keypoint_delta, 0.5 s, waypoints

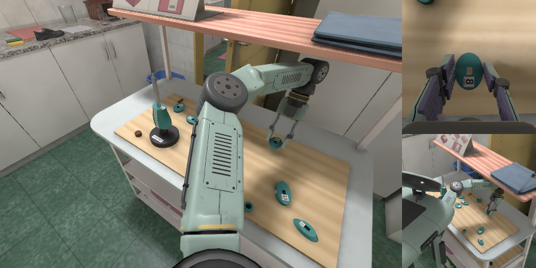R 278 467 461, -26 92 -30, -80 -3 59, 44. Base. Head 13 44. Camera 538, 0 69 72, 100 0 0

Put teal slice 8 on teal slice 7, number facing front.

R396478409460507532508505559 B500500500
